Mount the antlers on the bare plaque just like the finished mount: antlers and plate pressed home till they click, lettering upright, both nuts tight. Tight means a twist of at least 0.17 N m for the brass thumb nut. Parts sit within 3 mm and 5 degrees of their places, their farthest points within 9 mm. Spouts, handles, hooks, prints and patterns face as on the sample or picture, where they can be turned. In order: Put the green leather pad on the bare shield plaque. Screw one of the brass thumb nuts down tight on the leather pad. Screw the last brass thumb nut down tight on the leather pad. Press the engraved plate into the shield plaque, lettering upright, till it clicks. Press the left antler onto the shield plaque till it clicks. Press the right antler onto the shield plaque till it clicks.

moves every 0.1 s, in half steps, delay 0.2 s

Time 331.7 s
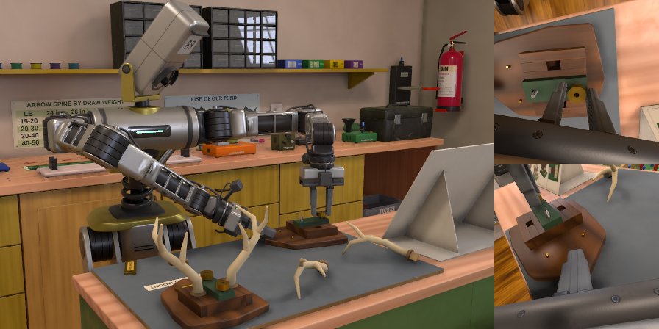C510 R518603589591541501502499400000e423540549 L550595605500600500598500520034e550538677

L502500499500388500500
L502500499500384500500
L501500497500384500500
L501502497500384500500
L502502499500384500500
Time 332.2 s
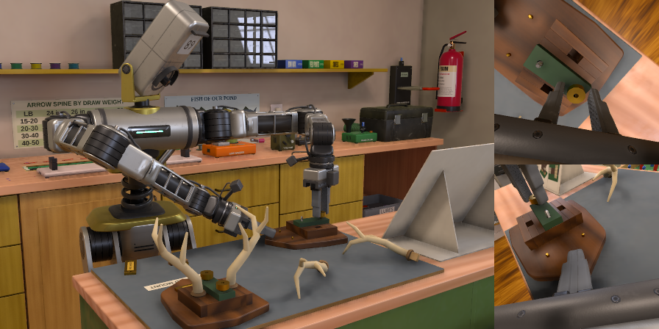C510 R518603589591541501502499400000e423540549 L550595605500600501541499591034e550538677

L502500499498384501500
L502502499498384501500e497496503
L502502499500384500500
L502500499500384500500
L500502500500384500500
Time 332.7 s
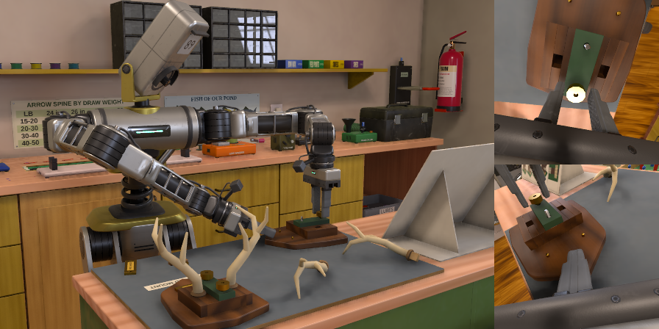C510 R518603588591541501502499400000e423540549 L550595605500600500429500571034e550538677

L500502500500384500500
L501502497500386500500
L501500497500386500500
L502500499500384500500
L502502499498384501500
